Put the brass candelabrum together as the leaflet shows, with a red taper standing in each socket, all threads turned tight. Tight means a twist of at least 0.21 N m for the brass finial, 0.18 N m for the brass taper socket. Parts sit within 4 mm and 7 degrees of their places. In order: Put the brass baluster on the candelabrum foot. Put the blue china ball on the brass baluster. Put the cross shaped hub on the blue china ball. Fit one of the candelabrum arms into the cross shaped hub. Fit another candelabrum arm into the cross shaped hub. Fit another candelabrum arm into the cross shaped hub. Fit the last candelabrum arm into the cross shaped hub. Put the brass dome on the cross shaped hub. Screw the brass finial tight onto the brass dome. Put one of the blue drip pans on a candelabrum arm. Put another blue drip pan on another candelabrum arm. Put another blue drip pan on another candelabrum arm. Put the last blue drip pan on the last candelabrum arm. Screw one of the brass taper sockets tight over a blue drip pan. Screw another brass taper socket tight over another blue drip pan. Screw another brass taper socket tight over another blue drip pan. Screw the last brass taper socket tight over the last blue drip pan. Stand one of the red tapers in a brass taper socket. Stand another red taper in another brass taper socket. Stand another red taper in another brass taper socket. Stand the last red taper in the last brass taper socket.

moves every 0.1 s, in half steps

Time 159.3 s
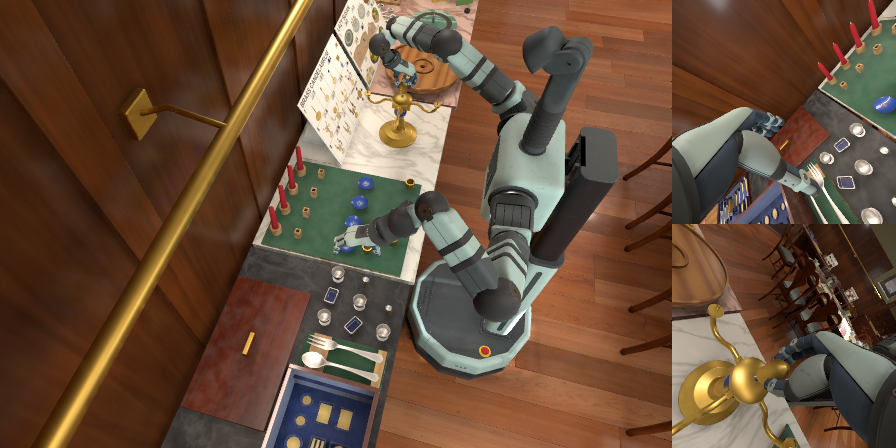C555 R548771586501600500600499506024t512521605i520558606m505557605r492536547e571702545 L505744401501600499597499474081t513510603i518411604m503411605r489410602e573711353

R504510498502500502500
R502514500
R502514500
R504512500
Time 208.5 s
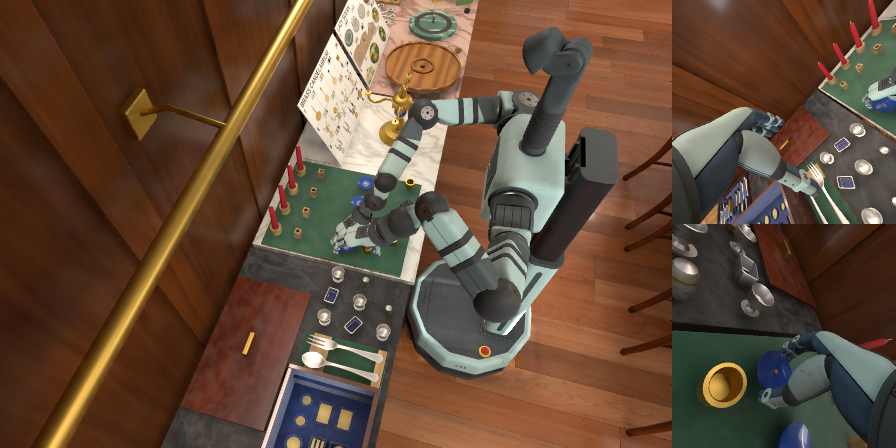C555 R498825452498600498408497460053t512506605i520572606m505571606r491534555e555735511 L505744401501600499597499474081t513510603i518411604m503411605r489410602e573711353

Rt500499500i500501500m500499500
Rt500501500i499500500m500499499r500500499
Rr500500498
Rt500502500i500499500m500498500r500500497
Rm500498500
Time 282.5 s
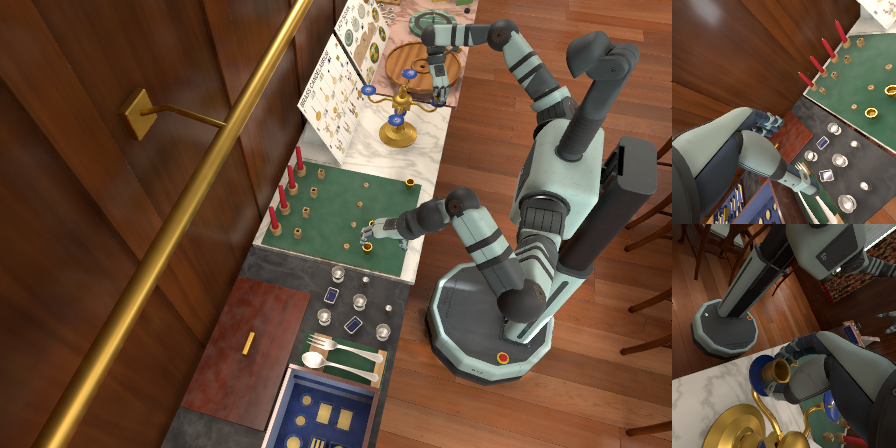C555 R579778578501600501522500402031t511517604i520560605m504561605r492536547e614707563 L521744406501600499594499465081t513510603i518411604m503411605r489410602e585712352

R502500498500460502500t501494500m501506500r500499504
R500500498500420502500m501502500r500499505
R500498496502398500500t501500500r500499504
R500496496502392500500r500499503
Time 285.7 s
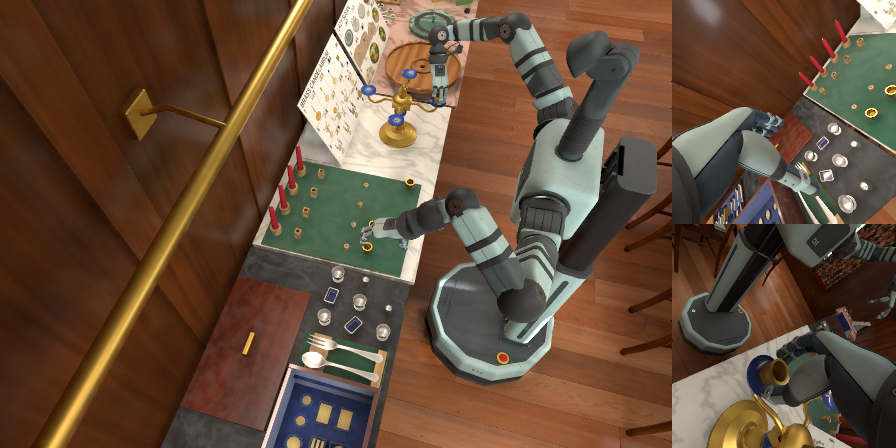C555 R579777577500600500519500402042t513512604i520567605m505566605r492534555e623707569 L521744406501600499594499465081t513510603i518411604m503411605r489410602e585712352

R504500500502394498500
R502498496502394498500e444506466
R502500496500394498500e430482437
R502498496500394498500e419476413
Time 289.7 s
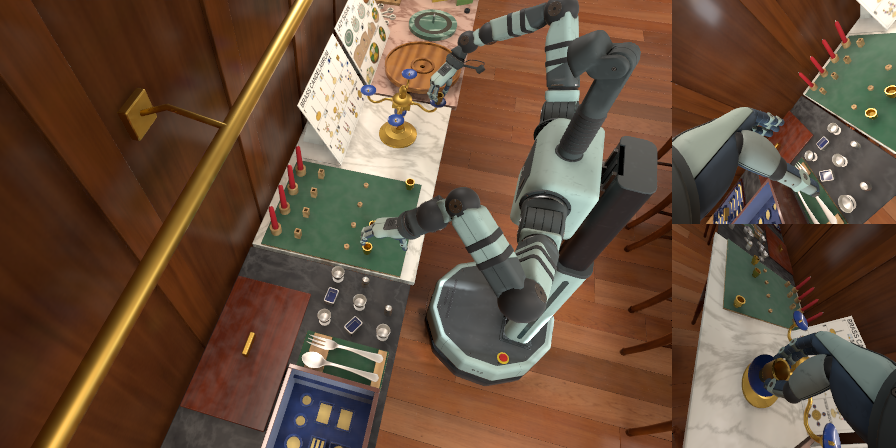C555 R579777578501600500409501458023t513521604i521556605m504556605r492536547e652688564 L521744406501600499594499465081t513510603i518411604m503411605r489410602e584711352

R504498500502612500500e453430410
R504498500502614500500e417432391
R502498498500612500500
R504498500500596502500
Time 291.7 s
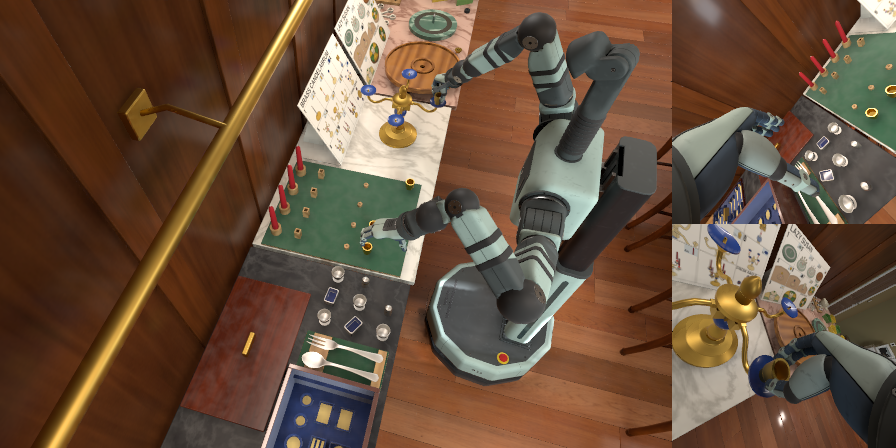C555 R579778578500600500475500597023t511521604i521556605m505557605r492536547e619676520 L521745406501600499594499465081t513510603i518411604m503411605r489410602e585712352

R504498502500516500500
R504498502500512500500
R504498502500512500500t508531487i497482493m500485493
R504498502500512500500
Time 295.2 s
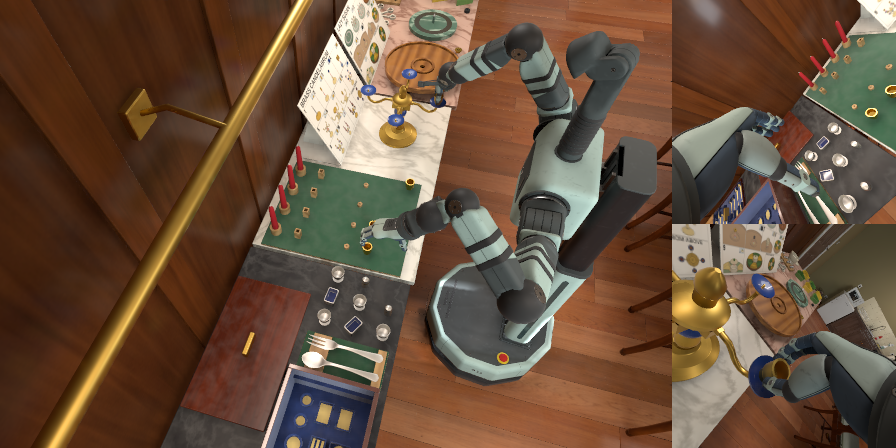C555 R579778578500600500519500598023t515521604i521555605m506557604r492536547e612680517 L521744406501600499594499465081t513510603i518411604m503411605r489410602e585712352

R504496502500524502500
R504498500500516502500
hold
R506496502
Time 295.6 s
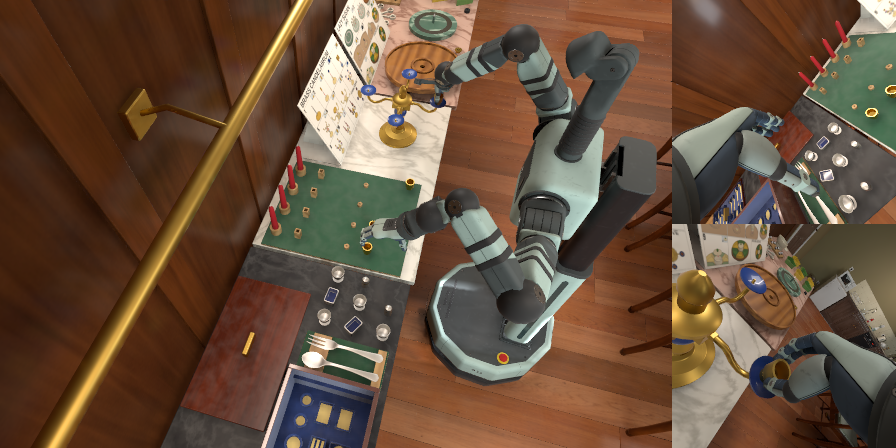C555 R579778578500600500530500596022t514521604i521555605m506557604r492536547e610681517 L521744406501600499594499465081t513510603i518411604m503411605r489410602e585712352

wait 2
Rt505524491i497488496m499488496
R506496502500500500500t502509498i499496499m499496499
Rt500499500i500501500m499500500
Rm500501500
R504498500t501500500i500501500
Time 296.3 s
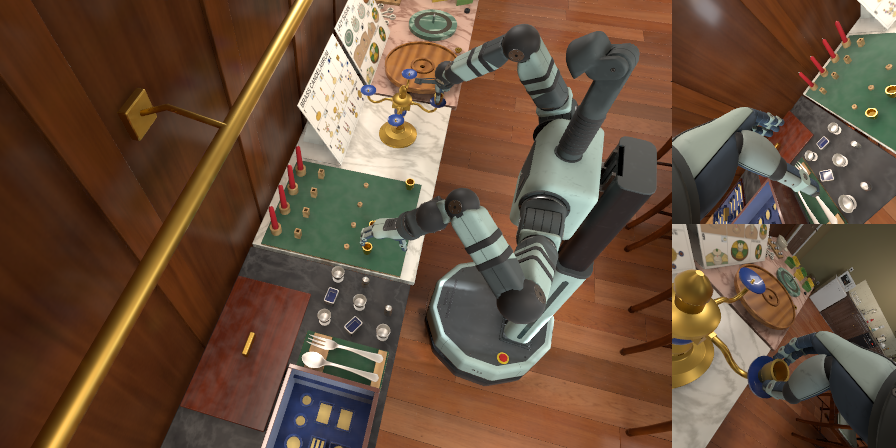C555 R579778578500600500529500596027t513518604i522557605m506559605r492536547e611681517 L521744406501600499594499465081t513510603i518411604m503411605r489410602e585712352

Rm501501500
Rt500499500i500502500m500503500
Rt500494500i499507500m500506500r500499502
Rt499491500i499510500m499508500r500499504
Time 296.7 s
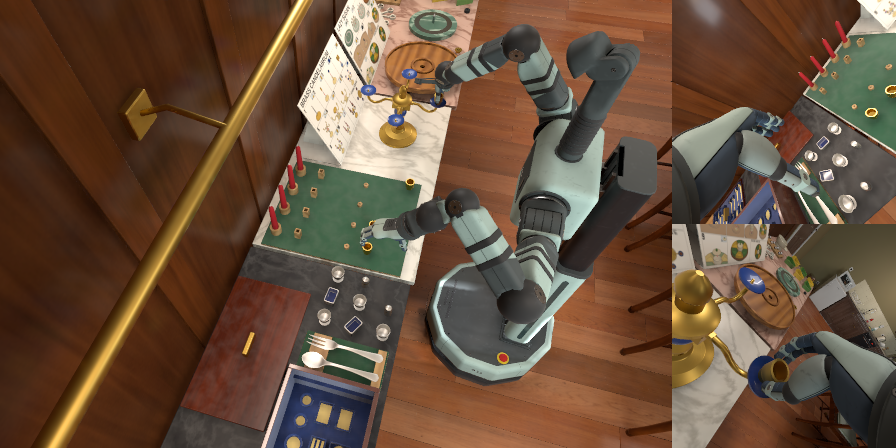C555 R579778578500600500530500596035t514515604i521562605m507563605r492535548e610681517 L521744406501600499594499465081t513510603i518411604m503411605r489410602e584711352

Rt499495500i499507500m499505500r500499504
Rr500499505
Rr500499504
Rr500499503
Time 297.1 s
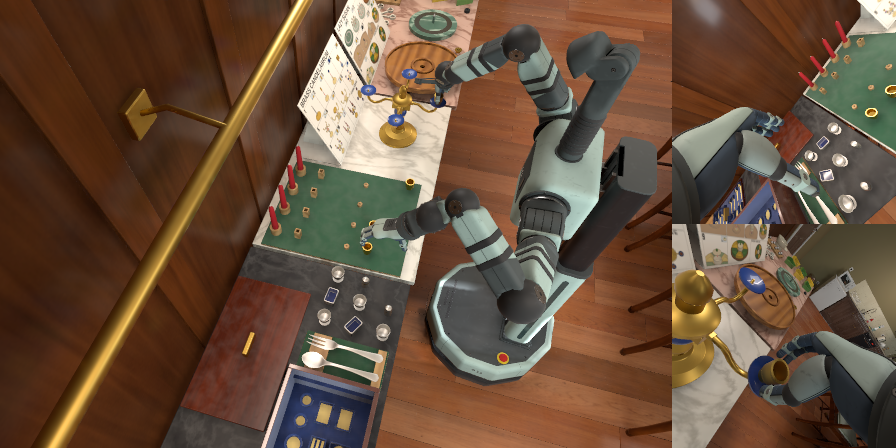C555 R579778578500600500530500596043t513511604i521566605m506567605r492534554e610681517 L521744406501600499594499465081t513510603i518411604m503411605r489410602e584711352

Rr500500502
hold
R502500502i499500500
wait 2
R504488500
R504472500
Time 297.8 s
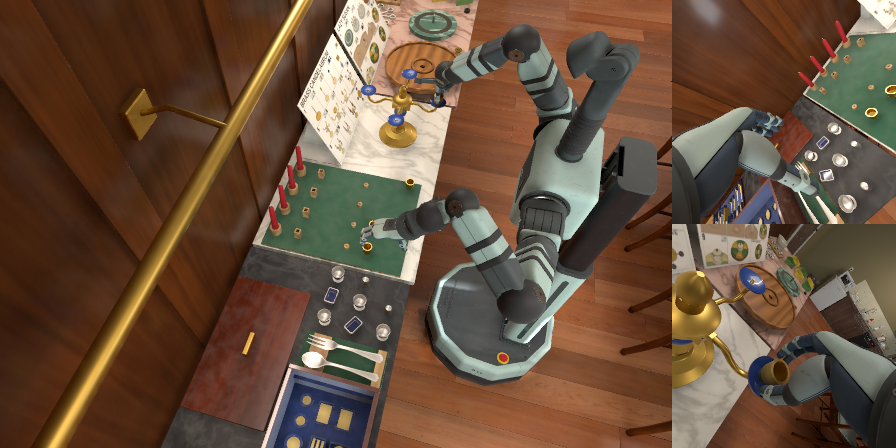C555 R579777578500600500530500596043t513511604i520567605m506567605r492534555e611681517 L521745406501600499594499465081t513510603i518411604m503411605r489410602e584711352

R504450502
R502436502
R502442500
R504458500
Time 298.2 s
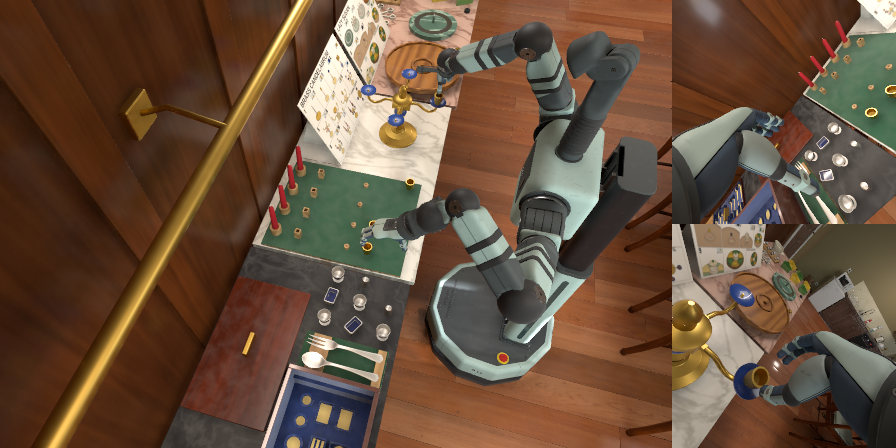C555 R579765578500600500529500596043t513511604i520567605m506567605r492534555e616677513 L521744406501600499594499465081t513510603i518411604m503411605r489410602e585711352

R502478502
hold
R502500502
hold
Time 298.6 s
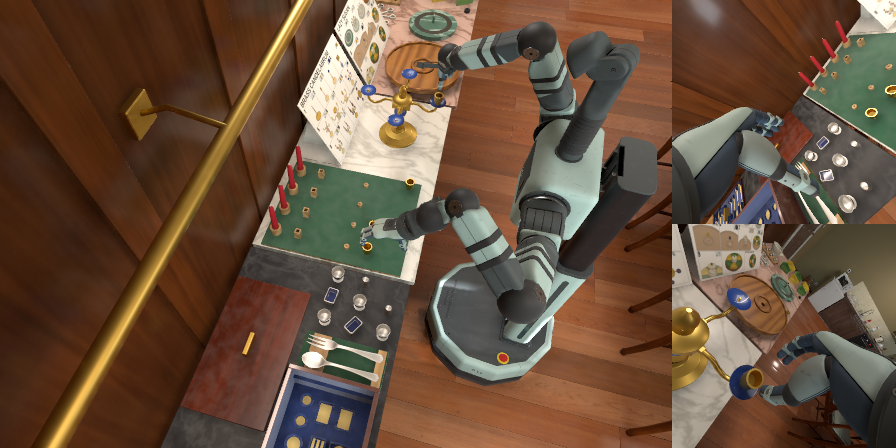C555 R579762578500600500530500596043t513511604i520567605m506567605r492534555e617676512 L521744406501600499594499465081t513510603i518411604m503411605r489410602e584711352

B501499501
B505493506
B514482515
B523471525
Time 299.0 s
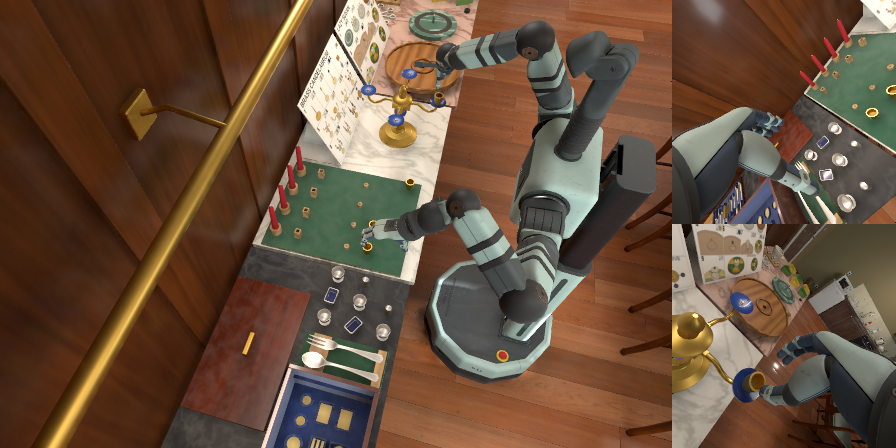C555 R576761579500600501527499596043t513511604i520567605m506567605r492534555e615676516 L522744406501600500595499467081t513510603i518411604m503411605r489410602e585711355

B530462533
B534458537
B535458537
B531462533
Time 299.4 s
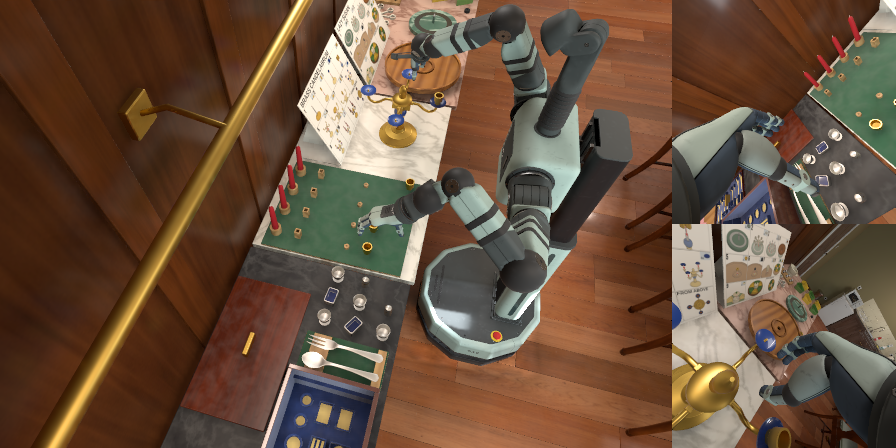C555 R554763594500600499517501599043t513511604i520567605m506567605r492534555e601676533 L519744416501600499597499478081t513510603i518411604m503411605r489410602e589711369

B524470526
B514482516
hold
hold
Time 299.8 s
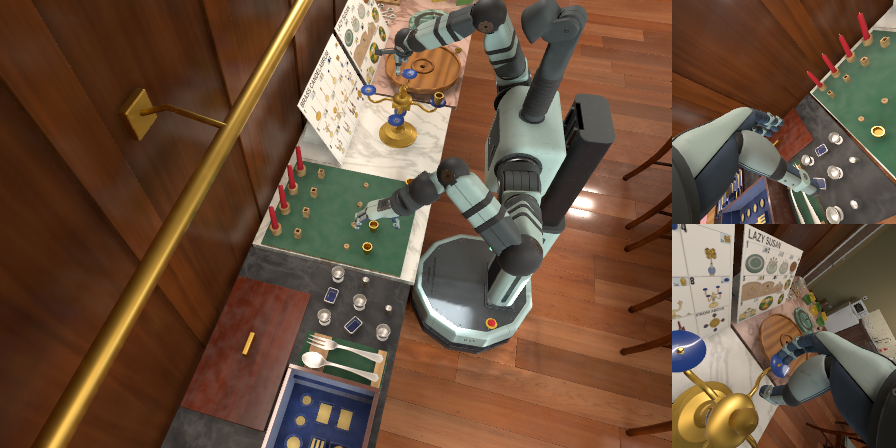C555 R544763599500600499512500599043t513511604i520567605m506567605r492534555e594676540 L518744420501600499599499483081t513510603i518411604m503411605r489410602e590712376

hold
hold
hold
hold
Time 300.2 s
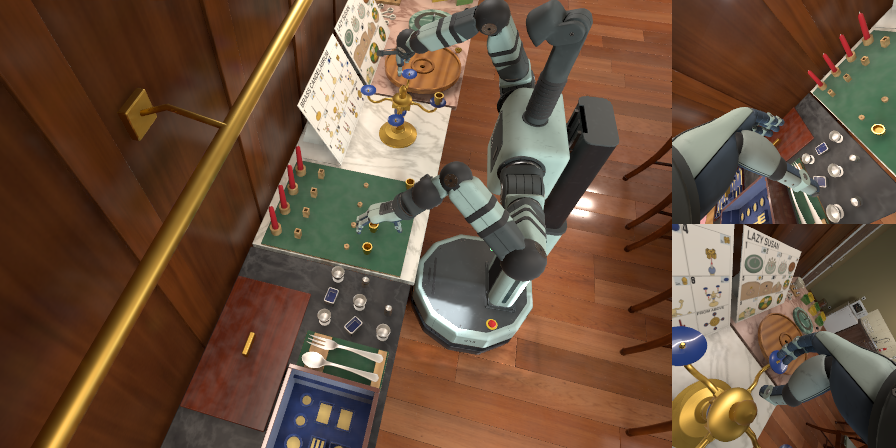C555 R544762598500600500512500599043t513511604i520567605m506567605r492534555e594676540 L518745418501600500598499483081t513510603i518411604m503411605r489410602e590711376

hold
hold
hold
hold
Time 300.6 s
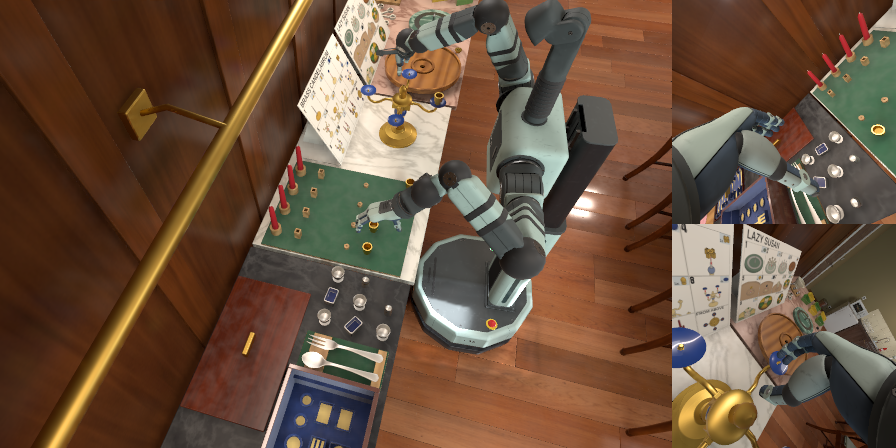C555 R544762598500600500512500599043t513511604i520567605m506567605r492534555e594676540 L518744418501600500598499483081t513510603i518411604m503411605r489410602e590712376

hold
hold
hold
hold
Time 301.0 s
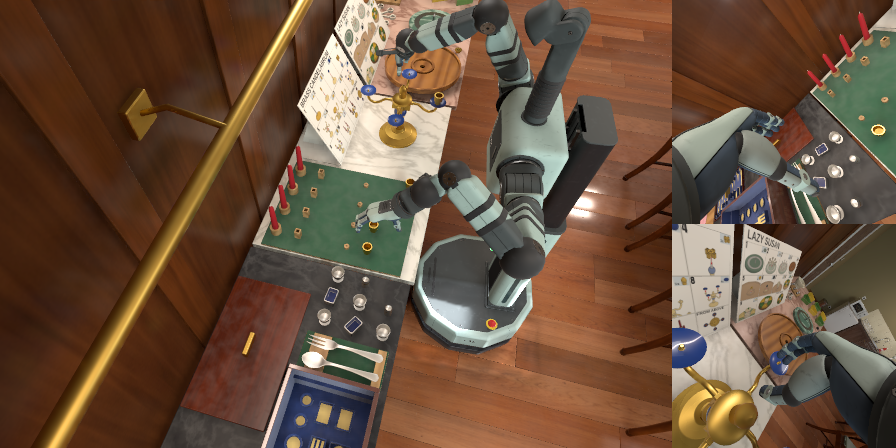C555 R544762598500600500512500599043t513511604i520567605m506567605r492534555e594676540 L518744418501600500598499483081t513510603i518411604m503411605r489410602e590711376

hold
hold
R482506484500488500500
R460512464500476500500
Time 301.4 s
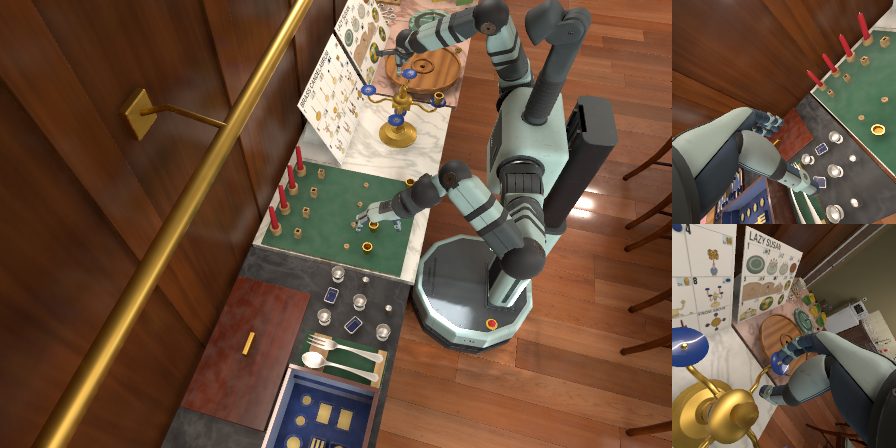C555 R543763597500600500508500600043t513511604i520567605m506567605r492534555e594677540 L518744418501600500598499483081t513510603i518411604m503411605r489410602e590711376

R442520440500462500500e488508492
R431528421500448500500e488508498
R435534408500438500500e490506504
R443538402500430502500e492504504
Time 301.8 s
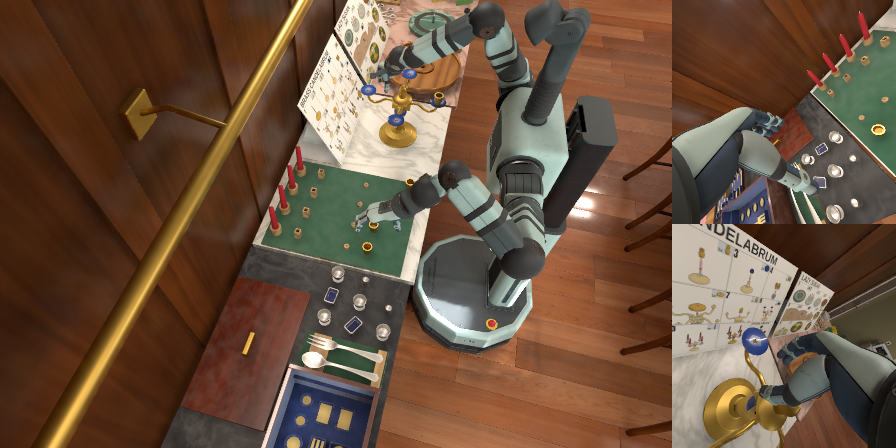C555 R529769580501600500472500596043t513511604i520567605m506567605r492534555e591678538 L518745418501600500598499483081t513510603i518411604m503411605r489410602e590711376

R459542396498426502500e494502510
R475544392498424500500e494504504
R491548392500422500500e494504496
R509552394500420502500e490506510
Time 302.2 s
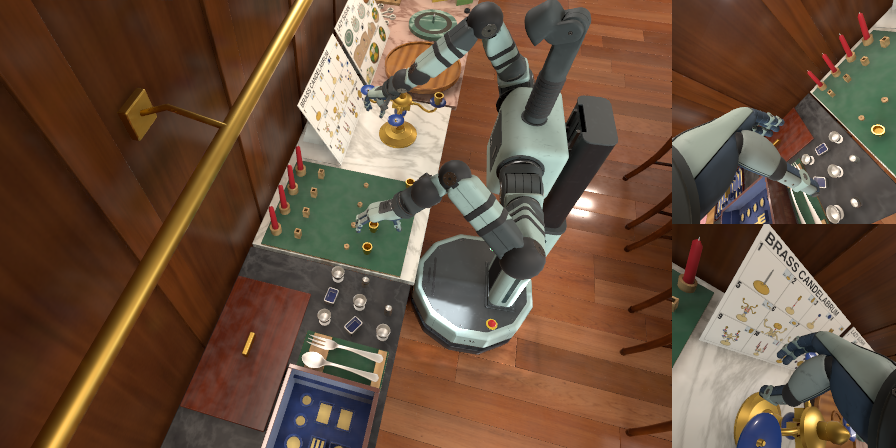C555 R523779556501600500424501565043t513511604i520567605m506567605r492534555e590679538 L518744418501600500598499483081t513510603i518411604m503411605r489410602e590711376

R527556398498422502500e488506526
R543556404498424500500e484510520
R557556412500428500500e480514510
R569558417500434500500
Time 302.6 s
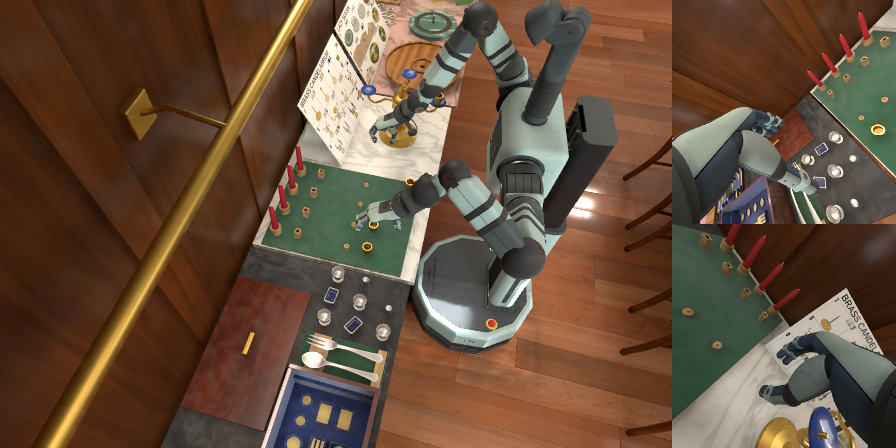C555 R531792534501600500401501512043t513511604i520567605m506567605r492534555e587681542 L518744418501600500598499483081t513510603i518411604m503411605r489410602e590711376

R577560425498440500500
R579562433498444500500
R578564447498454500500
R570564461500464500500
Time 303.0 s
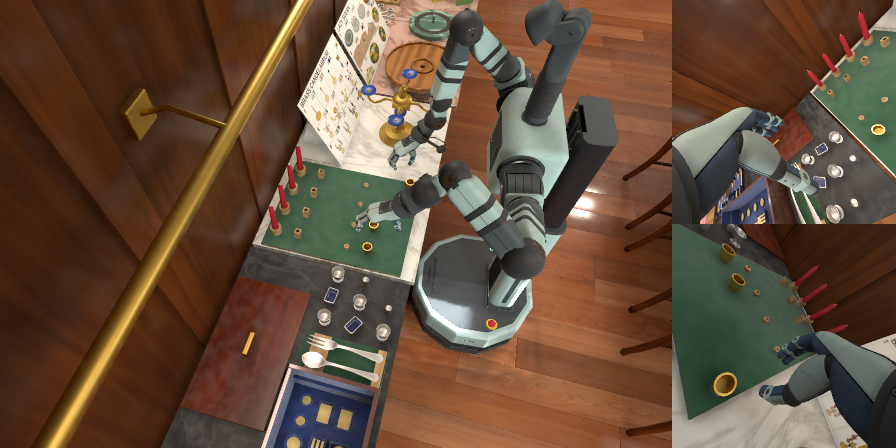C555 R549805519501600499404501471043t513511604i520567605m506567605r492534555e579688543 L518744418501600500598499483081t513510603i518411604m503411605r489410602e590711376

R548554476500478500500
R524540488498488500500
R510522496
R504506502500500500500
